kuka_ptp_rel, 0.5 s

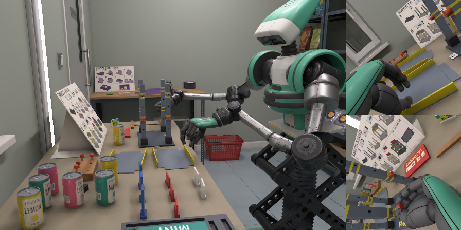R joints 22 56 -3 75 127 -64 31, 557 -363 946, 9 100 0, 90 -8 -42, 5, tips 15 37 124, 24 57 125, 6 56 125, -10 43 56, -22 42 51. L joints 34 37 -53 129 -16 -79 64, 504 78 881, 49 0 -87, -87 -2 -49, 15, tips 15 -32 124, 24 -62 125, 6 -62 125, -10 -40 66, -22 -39 59. Torso joints 218. Base. Camera 718 1211 1229, -13 -97 -20, -99 14 -2

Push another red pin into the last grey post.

R: PTP_REL {A1 -1.05, A2 0.02, A3 0.34, A4 1.53, A5 -0.17, A6 1.13, A7 0.54}
R: GRIP(0.0)
R: SET_thumb({thumb_x -0.9, thumb_y 0.4, thumb_z 0.0})
R: SET_middle({middle_x 0.3, middle_y 1.3, middle_z 0.5})
L: PTP_REL {A1 -0.06, A2 0.13, A3 0.08, A4 0.04, A5 0.07, A6 0.11, A7 0.06}
L: GRIP(15.3)
SET_base({forward 0.0, left -0.1, turn_left -0.04})
